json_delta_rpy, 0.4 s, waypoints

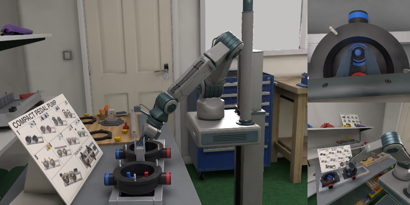R 452 398 930, 56 -2 -83, -5 -100 -1, 21. Base. Camera 434 1627 1399, -4 -97 -22, -100 6 -4

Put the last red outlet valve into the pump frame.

{"arm": {"position": {"x": 1.5, "y": -9.9, "z": 44.2}, "rotation": {"roll": -0.3, "pitch": 0.8, "yaw": 0.0}}}
